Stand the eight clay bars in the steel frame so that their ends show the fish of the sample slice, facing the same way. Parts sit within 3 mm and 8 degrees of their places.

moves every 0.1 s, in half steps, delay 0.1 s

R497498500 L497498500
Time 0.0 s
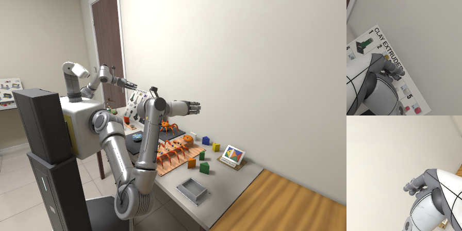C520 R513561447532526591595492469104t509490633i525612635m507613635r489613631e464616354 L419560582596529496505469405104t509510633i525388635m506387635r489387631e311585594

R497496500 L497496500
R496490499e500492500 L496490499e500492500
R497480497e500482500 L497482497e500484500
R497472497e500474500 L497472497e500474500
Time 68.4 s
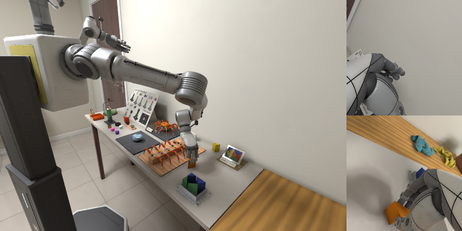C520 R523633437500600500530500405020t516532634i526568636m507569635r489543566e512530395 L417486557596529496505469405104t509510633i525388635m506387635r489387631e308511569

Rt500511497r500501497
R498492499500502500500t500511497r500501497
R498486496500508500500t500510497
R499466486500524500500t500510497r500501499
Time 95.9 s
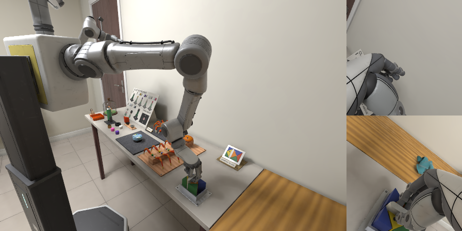C520 R519628396505600499568496427008t517540634i526564635m507564635r488546560e511503381 L416486557596529496505469405104t509510633i525388635m506387635r489387631e308511569

Rt497509497
Rt498505499i499497499m500498499
R498500499t500501500i500499500m500499500
R498498499t500499500i500501500m500501500
hold
Rt500499500i500501500m500501500
Rt500499500
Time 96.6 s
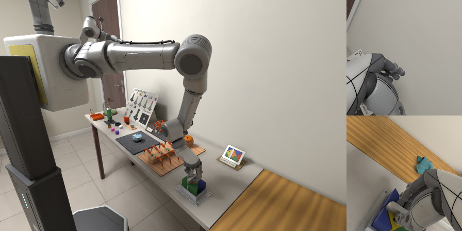C520 R519628396505600499568496427011t517539634i526565635m507566635r488546560e511503381 L417486557596529496505469405104t509510633i525388635m506387635r489387631e308511569

hold
hold
hold
Rt500498500
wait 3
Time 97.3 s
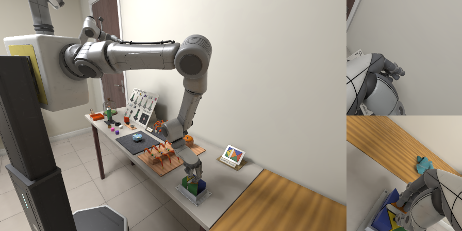C520 R519628396505600499568496427012t516538633i526566635m507566635r488546560e511503381 L417486557596529496505469405104t509510633i525388635m506387635r489387631e308511569

R493488505500498500500
R486476514500494500500t500497501i500501500m500501500
R474466535500488500500t499494501i500505500m500505500r500499503
R461464558500484500500t499492501i500507500m500507500r500499506
R447474578500478500500t499494500
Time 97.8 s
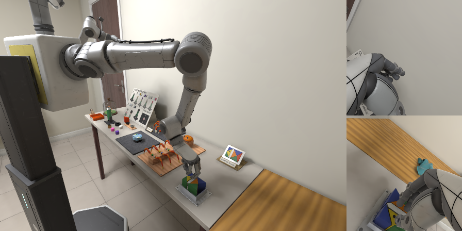C520 R516624399504600499571496430016t516535634i526567635m507567635r488546561e510501381 L417486557596529496505469405104t509510633i525388635m506387635r489387631e308511569

R440488590500474500500r501499506
R438498596502472501500r501499505e522546569
R436500598502472501500t500499500i499500500e520546578
R436500595500472500500r500499502e517548583
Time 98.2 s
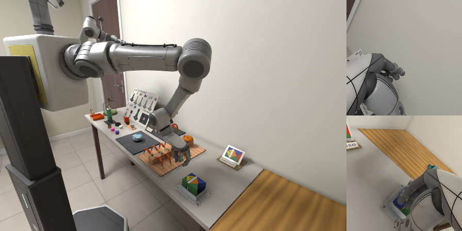C520 R505621417504600500582496443027t515529634i526573635m507573635r489544569e513506390 L416486557596529496505469405104t509510633i525388635m506387635r489387631e308511569

R436498592500472500500
R435498594500472500500
R436500595502474501500
R436500595500474503500
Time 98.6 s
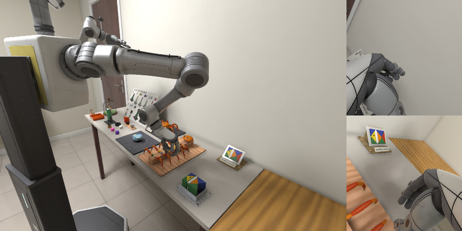C520 R493621437504600500592496461028t515528634i525573635m507573635r489543571e516516407 L417486557596529496505469405104t509510633i525388635m506387635r489387631e308511570

R436498595500472503500
R437498593500472500500
R437500593500472500500
R436500595502472501500
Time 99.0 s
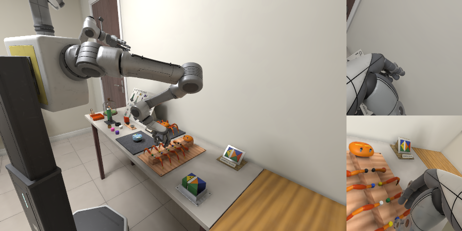C520 R480621457503600501598497479028t515528634i525573635m507573635r489543571e514525426 L416486557596529496505469405104t509510633i525388635m506387635r489387631e308511570

R437498593502472501500
R437498593502472501500e464510599
R437498593500472500500e455494613
R439498592500472500500e453488606
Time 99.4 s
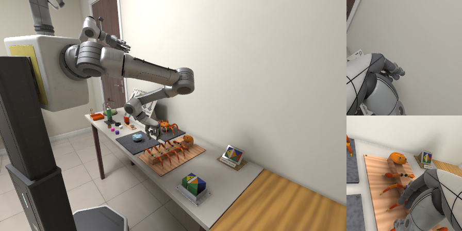C520 R467621477502600501600498499028t515528634i525573635m507573635r489543571e507530447 L416486557596529496505469405104t509510633i525388635m506387635r489387631e308511570

R437498593500472500500e453494590
R439498595502474501500
R439498592500474503500
R439498592500472503500
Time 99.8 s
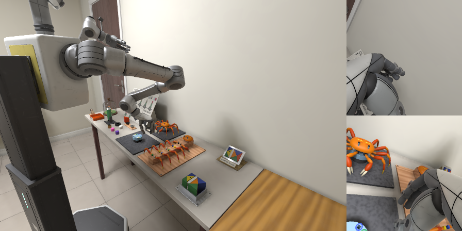C520 R454621497502600501598498519028t515528634i525573635m507573635r489543571e497529467 L416486557596529496505469405104t509510633i525388635m506387635r489387631e308510569

R440498593502472501500
R439498595502472501500
R437498593502472501500
R439498592502472501500
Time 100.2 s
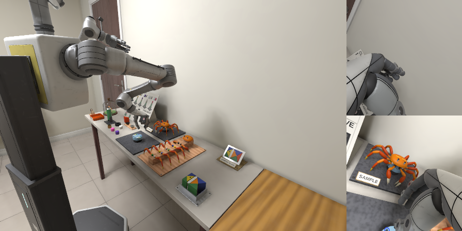C520 R442621516501600501593499538028t515528634i525573635m507573635r489543571e486529480 L416486557596529496505469405104t509510633i525388635m506387635r489387631e308510569

R440498593502472501500
R440498593502472501500
R440498593502472501500
R440498593502472501500
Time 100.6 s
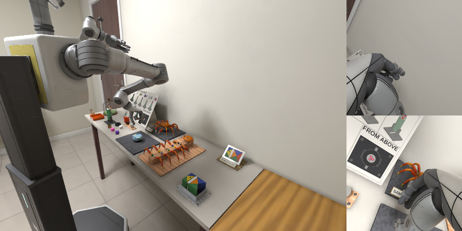C520 R427621538501600500582499557028t515528634i525573635m507573635r489543571e471527493 L416486557596529496505469405104t509510633i525388635m506387635r489387631e308510570

R442498594502472501500
R440498593502472501500e443510529
R440496593502472501500
R441498592502472501500
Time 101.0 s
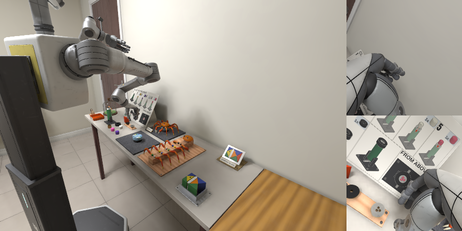C520 R416621556500600500571500571028t515528634i525573635m507573635r489543571e462527498 L416486557596529496505469405104t509510633i525388635m506387635r489387631e308510569

R443498593502472501500
R443500593502472501500
R443502593503474503500
R448512584503476503500e420542507
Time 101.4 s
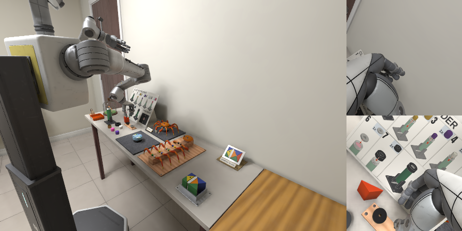C520 R403622576501600498555501583028t515528634i525573635m507573635r489543571e447529503 L416486557596529496505469405104t509510633i525388635m506387635r489387631e308510570

R456526570504478501500e420556497
R473530543504486501500
R489524520504494501500
R498512506
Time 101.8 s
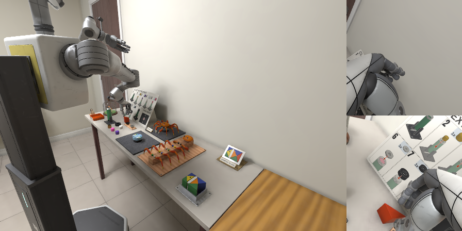C520 R393627591500600499542501591028t515528634i525573635m507573635r489543571e430538504 L416486557596529496505469405104t509510633i525388635m506387635r489387631e308510570

R503504500
hold
R501498496500500500500
R501498496
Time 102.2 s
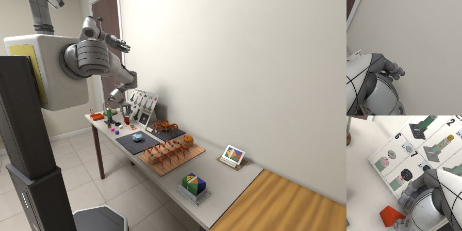C520 R393628592500600500542500591028t515528634i525573635m507573635r489543571e429538504 L416486557596529496505469405104t509510633i525388635m506387635r489387631e308510570

hold
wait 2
R502496494
R503496493
hold
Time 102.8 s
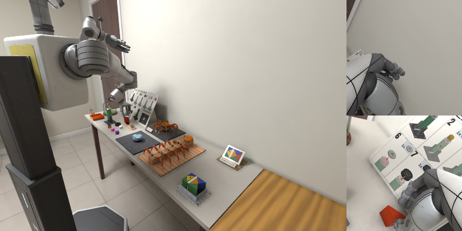C520 R393628592500600499542501591028t515528634i525573635m507573635r489543571e429538504 L416486557596529496505469405104t509510633i525388635m506387635r489387631e308510570

hold
hold
R501504496
R499512494502498501500
R501516493
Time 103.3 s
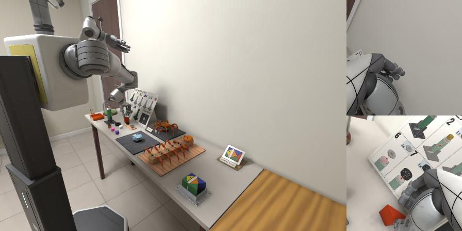C520 R394628591500600499542501591028t515528634i525573635m507573635r489543571e429539504 L416486557596529496505469405104t509510633i525388635m506387635r489387631e308510570

R501516493t500502500i500498500m500498500
R499512494t501505500i500495500m500495500
R498508496m500495500
Rt501504500i500495500m500495500
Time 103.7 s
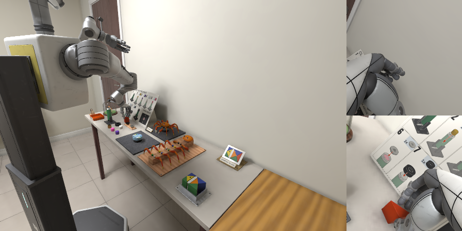C520 R393632591499600500541500591024t515530634i525571635m507571635r489543571e428541503 L416486557596529496505469405104t509510633i525388635m506387635r489387631e308510570

R501500496t501504500i500496500m500496500
Rt500499500i500499500m500499500
Rt500504499i500499499m500499499
R501496496t501509497i500497498m500497498r500500497
